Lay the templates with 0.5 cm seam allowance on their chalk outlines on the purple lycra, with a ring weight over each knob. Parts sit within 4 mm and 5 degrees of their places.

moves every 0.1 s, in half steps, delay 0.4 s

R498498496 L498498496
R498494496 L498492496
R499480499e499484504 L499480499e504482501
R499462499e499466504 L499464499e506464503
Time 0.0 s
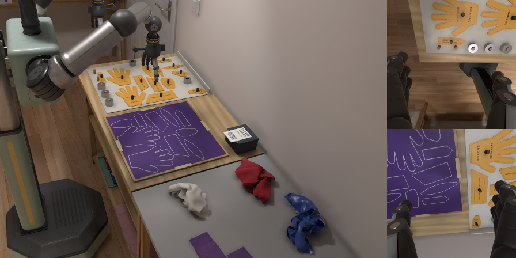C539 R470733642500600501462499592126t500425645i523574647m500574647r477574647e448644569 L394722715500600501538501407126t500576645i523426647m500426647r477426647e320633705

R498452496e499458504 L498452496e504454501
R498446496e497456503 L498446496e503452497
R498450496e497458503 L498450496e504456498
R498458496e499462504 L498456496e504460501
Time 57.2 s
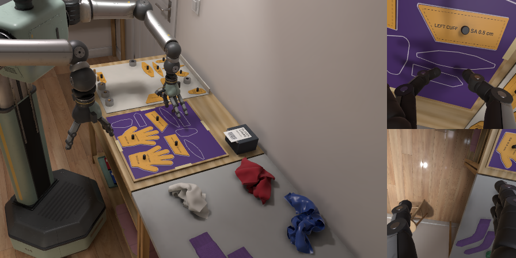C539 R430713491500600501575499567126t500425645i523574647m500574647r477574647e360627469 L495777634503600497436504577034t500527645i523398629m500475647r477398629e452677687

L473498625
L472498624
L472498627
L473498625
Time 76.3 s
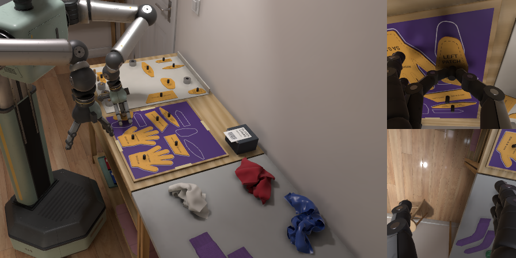C539 R430714490500600501575499567126t500425645i523574647m500574647r477574647e360627469 L439780613522597502475503597008t500515645i523422645m500489647r477420644e459674666

hold
hold
hold
L500500504
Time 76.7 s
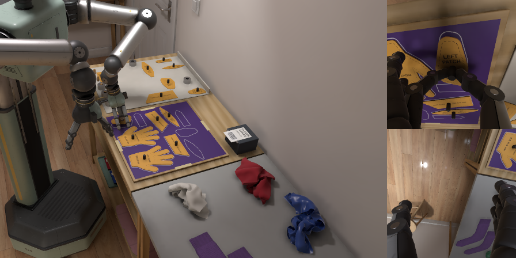C539 R430714491500600501575499567126t500425645i523574647m500574647r477574647e360627469 L438784612522598502475504597008t500515645i523422645m500489647r477420644e459677661

hold
hold
hold
L500506500
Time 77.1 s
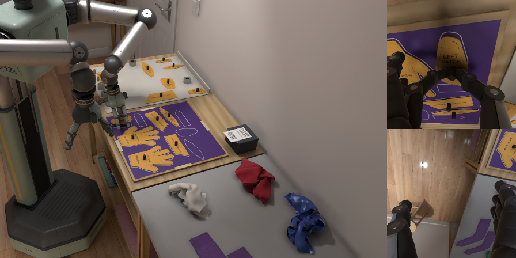C539 R430714491500600501575499567126t500425645i523574647m500574647r477574647e360627469 L438784612522598502475504597008t500515645i523422645m500489647r477420644e459677661

L502516501
L501520503499502497500
L499518502
L497512501500500500500
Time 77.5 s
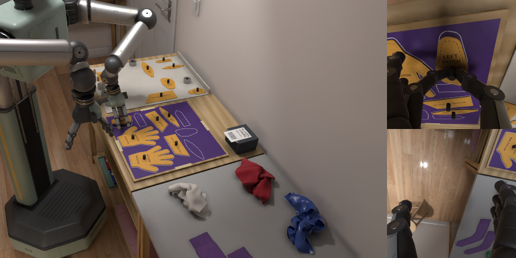C539 R430714491500600501575499567126t500425645i523574647m500574647r477574647e360627469 L438784612522598502475504597008t500515645i523422645m500489647r477420644e459677662

L500508500
hold
hold
Lt500490496m500515494r500501500
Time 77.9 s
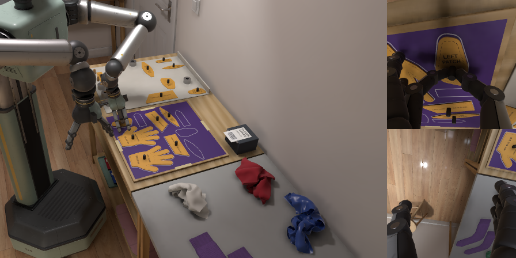C539 R430714491500600501575499567126t500425645i523574647m500574647r477574647e360627469 L438788612523597502476504597008t500515645i523422645m500489647r477420644e459680662

Lt500497499m500505498
Lt500501500m500499500r500499500
Lr500499500
Lt500501500
Lt500501500m500500499
Lt500503500m500497500
Lt500504500m500496500
hold
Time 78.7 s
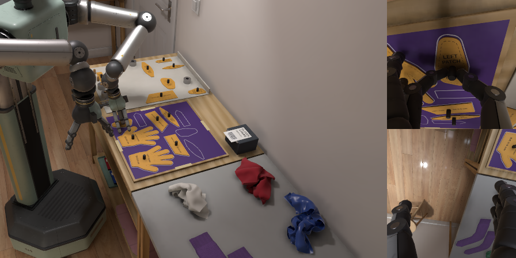C539 R430714491500600501575499567126t500425645i523574647m500574647r477574647e360627469 L439789612523597502475504597012t500517645i523422645m500487647r477420644e459681662

Li500498499r500499499
Lt500501500
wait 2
L497482501t500503500i500490495m500496500r500491495
L500464504t500507500i500485491m500492500r500487492
L509454512i500485491r500487491
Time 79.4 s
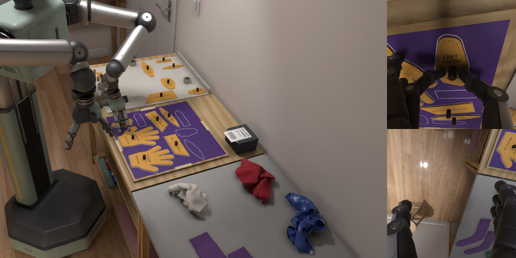C539 R430714491500600501575499567126t500425645i523574647m500574647r477574647e360627469 L439789612523597502475504597019t500520645i523421645m500483647r477419644e459681662

L522454526500496500500t500504500i500488491m500495500r500488491
L549462548499492502500i500491493r500491494e484456581
L573474571499486502500
L582486583499482502500r500496497
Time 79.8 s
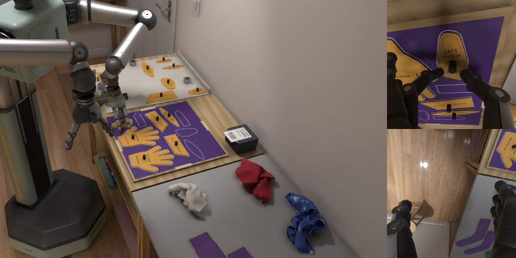C539 R430714491500600501575499567126t500425645i523574647m500574647r477574647e360627469 L439784613523597502476504597028t500524645i523410639m500479647r477410638e459679662

L589494587499480502500i500496496
L589500587499480502500i500496496e455492587
L590498585500478500500e460490567
L589498582500476500500i500498498e467498550
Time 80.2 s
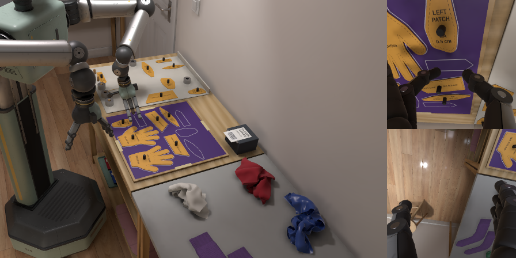C539 R430714491500600501575499567126t500425645i523574647m500574647r477574647e359628469 L451777624522598503468504595034t500527645i523401633m500475647r477399631e456670679

L588500584499476502500e470500541
L587498586499476502500e481500526
L587498586500476500500e486500517
L590498585498474499500i500497498e498502503
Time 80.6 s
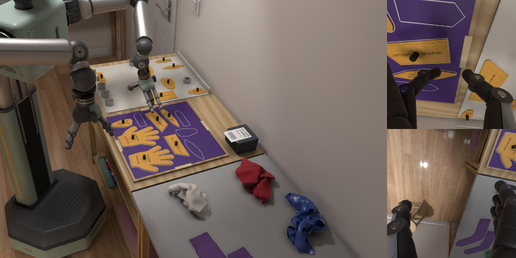C539 R430714491500600501575499567126t500425645i523574647m500574647r477574647e360627469 L471777644519598506453504588034t500527645i523401632m500475647r477397629e446668700

L588498584498476499500e506504494
L588498584500476500500i500496496e511512488
L588498584500478500500i500496497e519520479
L587498586498480499500
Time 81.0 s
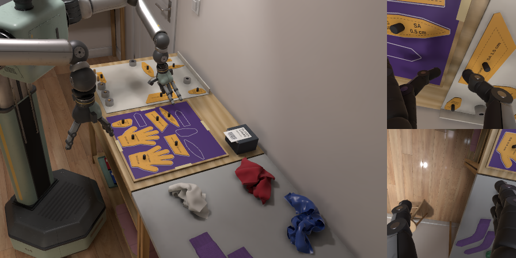C539 R430714491500600501575499567126t500425645i523574647m500574647r477574647e360627469 L491777663516598508437504578034t500527645i523403634m500475647r477397629e440668707

L588500584498480499500
L579506576500484500500
L567512565500488500500
L547520547501492498500
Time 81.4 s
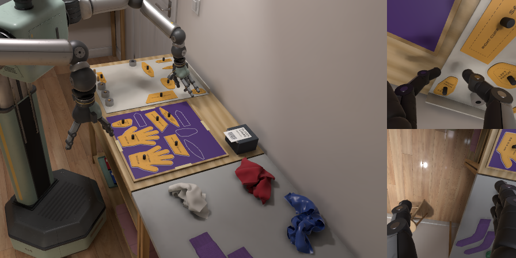C539 R430714491500600501575499567126t500425645i523574647m500574647r477574647e360627469 L511777682514599510424504565034t500527645i523399630m500475647r477397629e442671705

L528524527
L513516514
hold
hold
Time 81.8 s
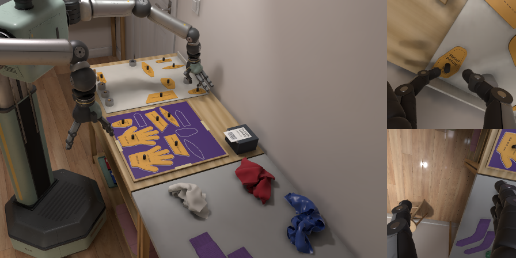C539 R430714491500600501575500567126t500425645i523574647m500574647r477574647e360627469 L527779698512599510418504557034t500527645i523398629m500475647r477397629e449676693

hold
hold
hold
L495496497
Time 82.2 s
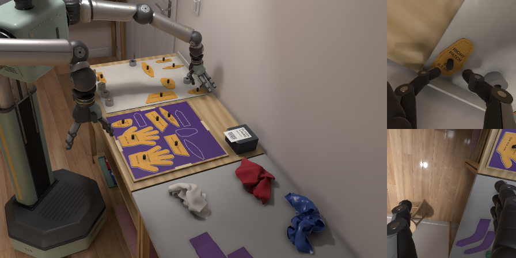C539 R430714491500600501575499567126t500425645i523574647m500574647r477574647e360627469 L530783700512599510417504556034t500527645i523398629m500475647r477397629e452681686

hold
L496496500
hold
hold
L501510498500498500500t500497500m500504500
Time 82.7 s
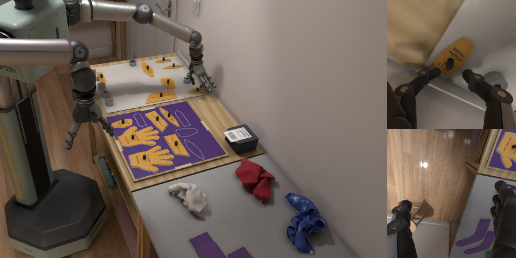C539 R430714491500600501575499567126t500425645i523574647m500574647r477574647e360627469 L530783700512599510417505556034t500527645i523398629m500475647r477397629e452681686

L505520498t500495500m500505500
L505526498t500495500m500505500
L502524501t500495500m500505500
L497518501t500495500m500505500
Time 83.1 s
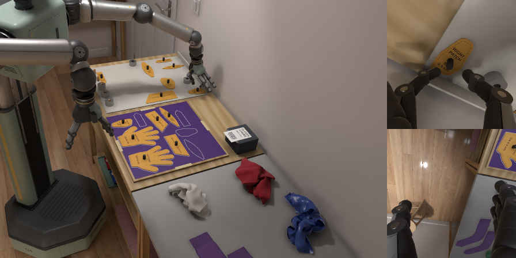C539 R430714491500600501575499567126t500425645i523574647m500574647r477574647e360627469 L530783700512599510417505556034t500527645i523398629m500475647r477397629e452681686

L496510500t500495500m500505500e503516483
Lt500495500m500506500e500508491
Lt500495500m500506500
Lt500495500m500506500
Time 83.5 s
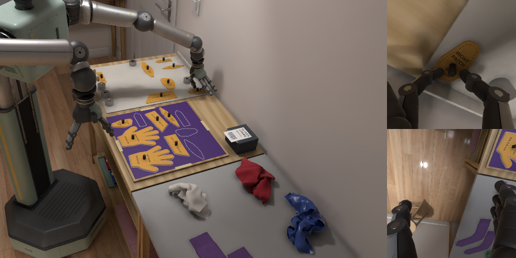C539 R430714491500600501575500567126t500425645i523574647m500574647r477574647e360627469 L532789700512599510417504555022t500521645i523398629m500481647r477397629e454688679

Lt500499500m500502500
Lt500495498i500501501m500508496r500501501
Lt500491496i500506505m500515493r500504504
Lt500487494m500520490r500508506
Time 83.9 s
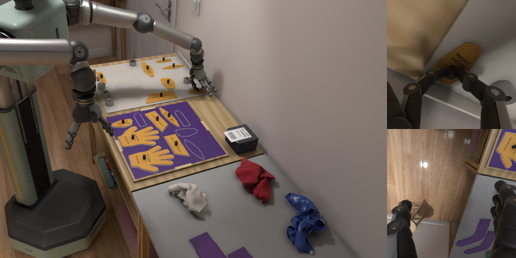C539 R430714491500600501575499567126t500425645i523574647m500574647r477574647e360627469 L532790700512599510417505555012t500516645i523398629m500487647r477397629e454689678

Li500506505m500518491r500507506
Lt500487495i500506505m500519491r500506505
Li500507505r500507505
Li500507505
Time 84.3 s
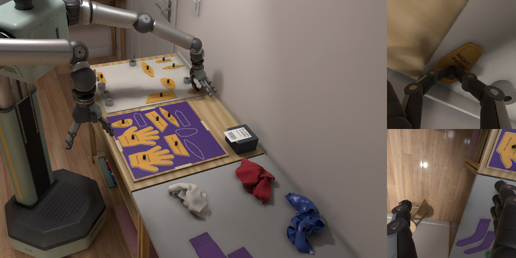C539 R430714491500600501575499567126t500425645i523574647m500574647r477574647e360627469 L532790700512599511417505555009t500515645i523401632m500489646r477400631e454689678

hold
L494496499i500505503r500505503
Lr500505503
L494496499
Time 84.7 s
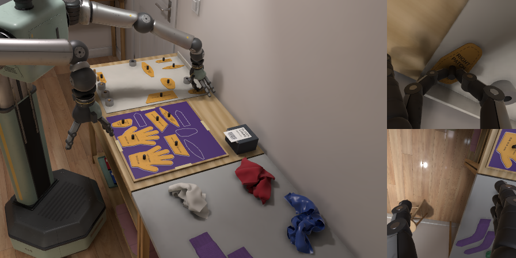C539 R430714491500600501575499567126t500425645i523574647m500574647r477574647e360627469 L532790700512599511417505555008t500514645i523408638m500489646r477409638e454689678

Li500504502r500504502
hold
hold
L494480499i500504502r500503501
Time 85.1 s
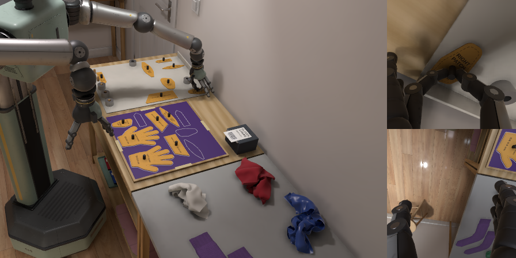C539 R430714491500600501575499567126t500425645i523574647m500574647r477574647e360627469 L532790700512599511417504555008t500514645i523414641m500489646r477414642e454689678

L494464499
L495456502r500503501
L493454496500502500500i500502501r500503501
L491458475500510500500
L488466452499520502500
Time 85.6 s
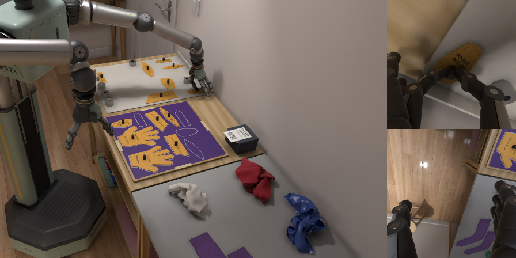C539 R430714491500600501575499567126t500425645i523574647m500574647r477574647e360627469 L532788700512599511417504555008t500514645i523417643m500489646r477418644e454687680

L486476430500542500500e495464518
L484486418500560500500
L483492419500570500500
L484496422500572500500
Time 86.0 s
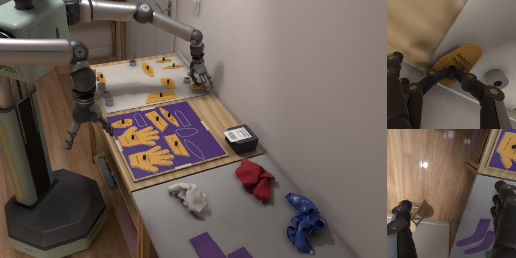C539 R430714491500600501575499567126t500425645i523574647m500574647r477574647e360627469 L531779698513599510419505558008t500514645i523420645m500489646r477422645e452679686

L485498429500572500500e502500497
L487496433498572499500e504496493
L488498436497574501500e508492482
L488498436499574502500e511504476
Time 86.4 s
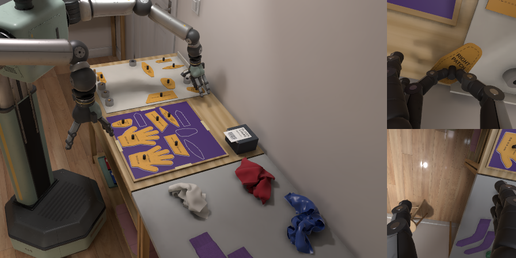C539 R430714491500600501575499566126t500425645i523574647m500574647r477574647e360627469 L529776681516599504449504586008t500514645i523420645m500489646r477422645e451672691

L488498436500574500500
L490496437498572499500
L490494440498572499500
L489498439498574499500e518504460
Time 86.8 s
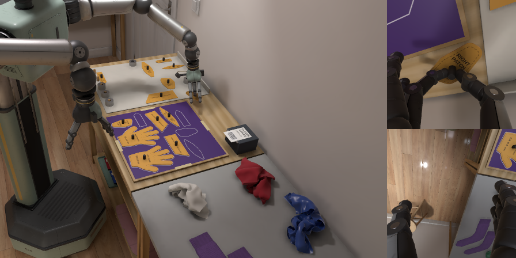C539 R430714491500600501575500567126t500425645i523574647m500574647r477574647e360627469 L526776666515599495502505600008t500514645i523421645m500489646r477422645e451670690

L489498439498574499500e517506454
L489500439500572500500e521510446
L490500437501572498500e517510441
L489496434500572500500e516508431
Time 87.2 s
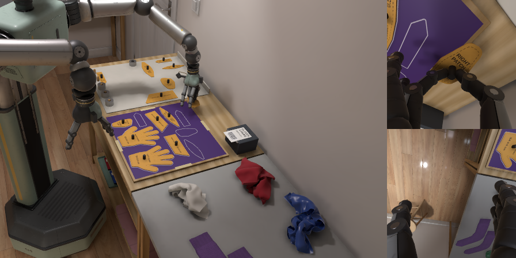C539 R430713491500600501575499567126t500425645i523574647m500574647r477574647e359628469 L524776652510599488555505583008t500514645i523421645m500489646r477422645e453670685

L488494431500574500500e518510423
L489498430498574499500e512516417
L488500424498574499500e508518408
L485504420501572498500e505522397
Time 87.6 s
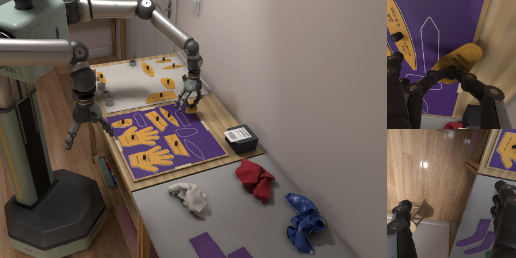C539 R430714491500600501575500567126t500425645i523574647m500574647r477574647e360627469 L523776638502599484591505542008t500514645i523421645m500489646r477422645e457671675

L485510420501566498500
L487518426500556500500
L489526450500532500500
L492530473
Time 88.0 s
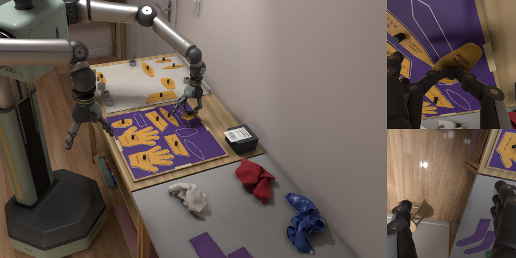C539 R430714491500600501575499567126t500425645i523574647m500574647r477574647e360627469 L520776622493599485599505486008t500514645i523421645m500489646r477422645e460673658

L494520494
L496506503498500499500
hold
hold
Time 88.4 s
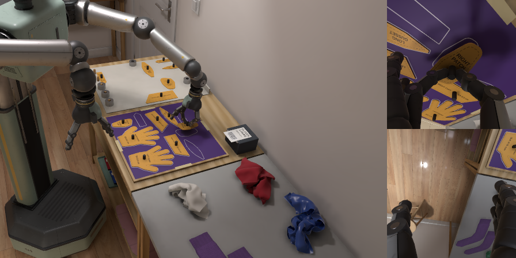C539 R430714491500600501575499567126t500425645i523574647m500574647r477574647e360627469 L518780606488599489586505449008t500514645i523421645m500489646r477422645e459679638

hold
hold
hold
L497498505
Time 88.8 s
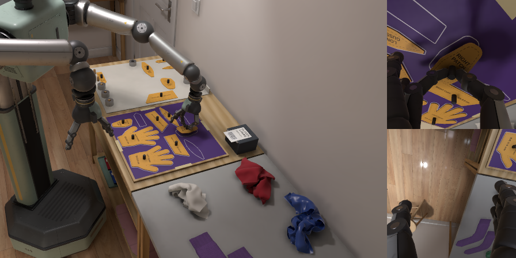C539 R430714491500600501575499567126t500425645i523574647m500574647r477574647e359627469 L518783606488599489585504448008t500514645i523421645m500489646r477422645e458681637

hold
L495498504
hold
hold
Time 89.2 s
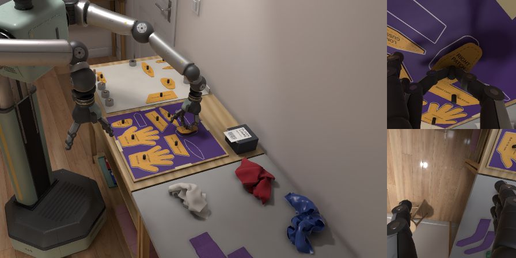C539 R430714491500600501575499567126t500425645i523574647m500574647r477574647e360627469 L518783605488599489585504448008t500514645i523421645m500489646r477422645e458681637

L494506503
L492514502
L494518503
L495516504
L494514503
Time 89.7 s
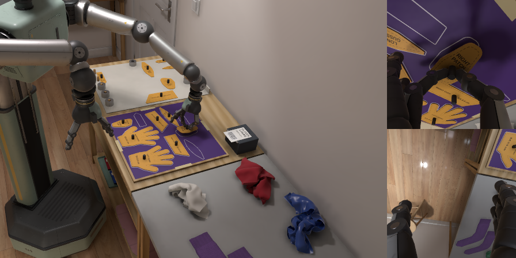C539 R430714491500600501575499567126t500425645i523574647m500574647r477574647e360627469 L518783606488599489586504448008t500514645i523421645m500489646r477422645e458681637

L495508502
hold
hold
Lt500491496m500514494
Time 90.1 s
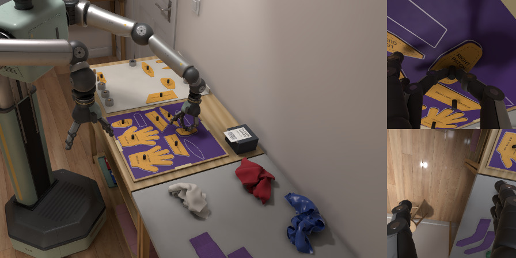C539 R430714491500600501575499567126t500425645i523574647m500574647r477574647e360627469 L518787606488599489586504448008t500514645i523421645m500489646r477422645e457684636

Lt500497499m500505498
Lt500501500m500499500
hold
Lt500501500
Lt500501500m500499500
Lt500503500m500497500
Lt500504500m500496500
Li500497499r500497499
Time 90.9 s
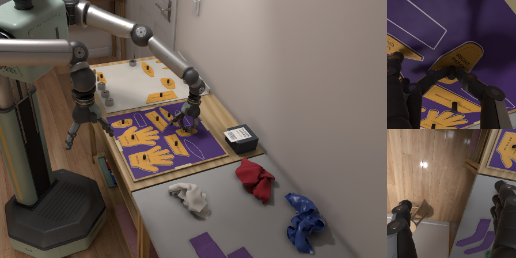C539 R430714491500600501575499567126t500425645i523574647m500574647r477574647e360627469 L518789606488599489586504448012t500516645i523421645m500487647r477422645e457685636

Lt500501500i500487493r500488494
Li500484490r500486492
Li500487491m500499500r500486492
Li500492494r500488492
Li500493495r500490493
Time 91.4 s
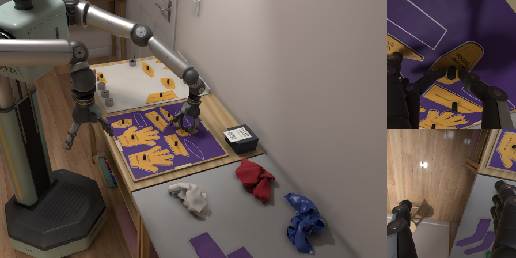C539 R430714491500600501575499567126t500425645i523574647m500574647r477574647e360627469 L518789606488599489585504448019t500520645i523418644m500483647r477420644e457685636

Li500493494
L496496503t500502500i500496497m500499500r500496496
L496482503t500505500i500496496m500495500
L495466504t500507500i500496496m500493500
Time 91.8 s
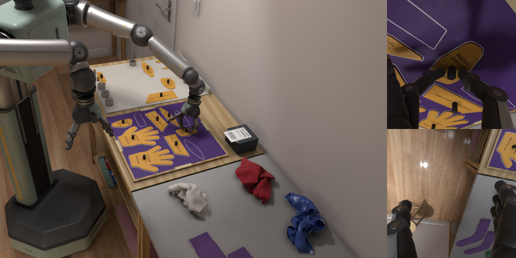C539 R430714491500600501575499567126t500425645i523574647m500574647r477574647e360627469 L518789606488599489586504448020t500519645i523404635m500482647r477403634e457685636

L493454517i500497497
L488452534e510466547
L481460570503500499500
L474474600504498497500
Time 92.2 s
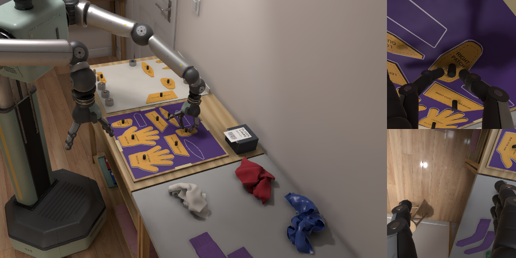C539 R430714491500600501575499567126t500425645i523574647m500574647r477574647e360627469 L518786606488599489585504448025t500522645i523400631m500480647r477398630e457684636

L472484615504498497500
L472492620505498498500
L472498620506496497500
L470498619506496497500e475498594
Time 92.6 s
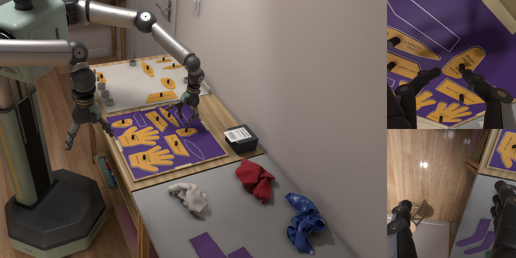C539 R430714491500600501575499567126t500425645i523574647m500574647r477574647e359627469 L515778617489599490586504449034t500526645i523398629m500475647r477398629e460675649

L470498619506498497500e470500586
L472498620509498496500e469498579
L473498618509496496500e465506574
L471500617508496498500e462512568
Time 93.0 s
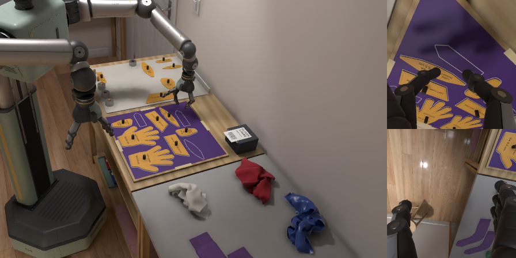C539 R430714491500600501575499567126t500425645i523574647m500574647r477574647e359627469 L509776643492599494587504451034t500526645i523398629m500475647r477398629e457669675

L472498620508496498500e460506563
L472498620509496496500e459498557
L471498617507496495500
L472496615507496495500
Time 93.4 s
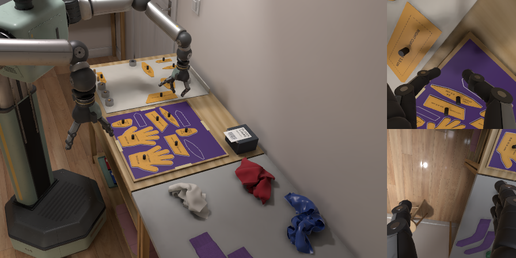C539 R430714491500600501575499566126t500425645i523574647m500574647r477574647e360627469 L503776669495600499588504453034t500526645i523398629m500475647r477398629e449669695

L471498617509496496500
L474498616509496496500
L473498618509496496500
L471498617509496496500
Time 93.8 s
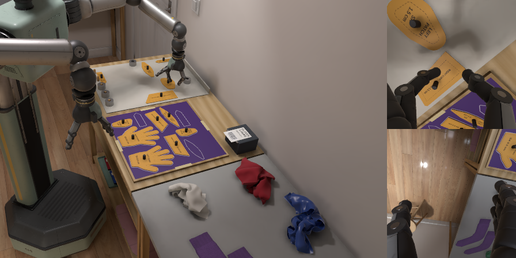C539 R430714491500600501575499567126t500425645i523574647m500574647r477574647e360627469 L497776696498600505590504456034t500526645i523398629m500475647r477398629e438669709

L471498617509496496500
L471498617509496496500
L472498620509496496500
L471496617507496495500
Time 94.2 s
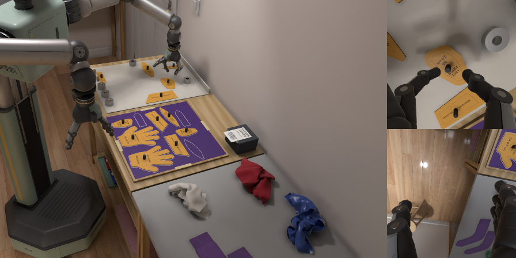C539 R430714491500600501575499567126t500425645i523574647m500574647r477574647e360627469 L492777722500599511591504459034t500526645i523398629m500475647r477398629e428670719

L471498617506498497500
L473500613506498497500
L475506605506498497500
L478512588505498498500e517520486
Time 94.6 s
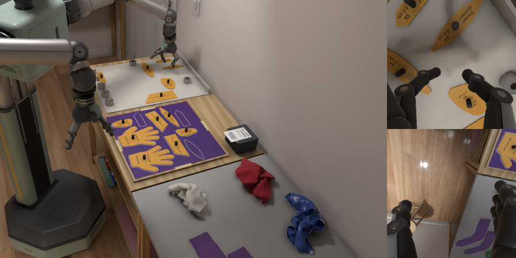C539 R430714491500600501575499567126t500425645i523574647m500574647r477574647e360627469 L486777749502599517592504462034t500526645i523398629m500475647r477398629e420672725

L485520560e523528483
L490526534503500499500
L494516515
hold
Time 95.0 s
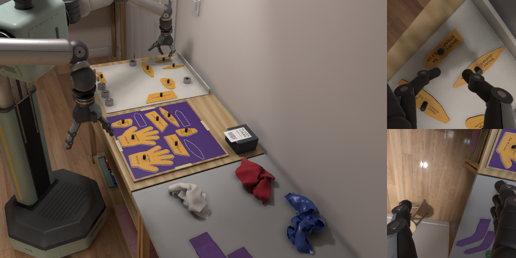C539 R430713491500600501575499567126t500425645i523574647m500574647r477574647e360627469 L480778773504598521593504464034t500526645i523398629m500475647r477398629e418674726

hold
hold
hold
hold
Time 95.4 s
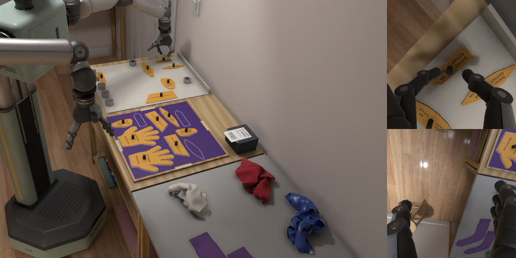C539 R430714491500600501575500567126t500425645i523574647m500574647r477574647e360627469 L479782780504597522593504464034t500526645i523398629m500475647r477398629e421679724

L499498497
L500498496
hold
hold
L497496498
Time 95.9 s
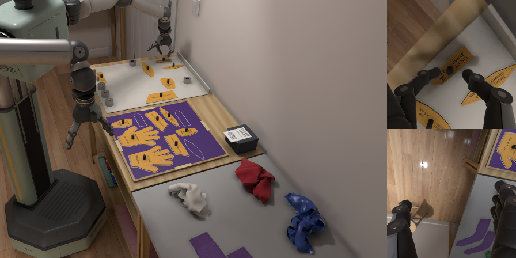C539 R430714491500600501575500567126t500425645i523574647m500574647r477574647e360627469 L479782780504597522593504464034t500526645i523398629m500475647r477398629e421679724

hold
L494502499t500497500m500504500
L489514499t500495500m500506500
L485522498t500495500
L488526498t500495500m500506500
L492522498t500495500m500506500
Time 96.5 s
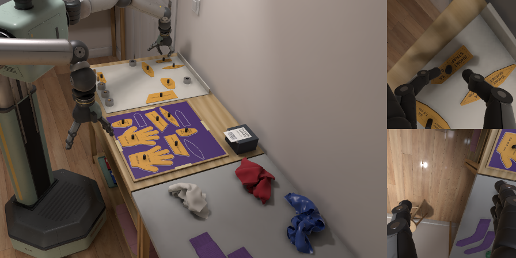C539 R430714491500600501575500567126t500425645i523574647m500574647r477574647e360627469 L479783780504597522593504464034t500526645i523398629m500475647r477398629e421679724

L497514496t500495500m500506500
L498506499501498498500t500495500m500506500
Lt500495500m500506500
L497498498500500500500t500495500m500506500
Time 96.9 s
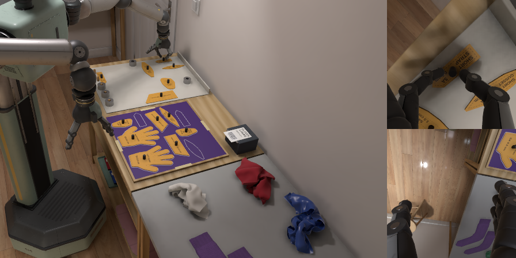C539 R430714491500600501575499567126t500425645i523574647m500574647r477574647e360627469 L477788780504597522593504464022t500521645i523398629m500482647r477398629e421680724

Lt500498499m500504498
Lt500494497i500503503m500511495r500503503
Lt500489495i500506505m500518491r500505504
Lt500487494i500506505m500519490r500506505
Li500506505m500519491r500506505
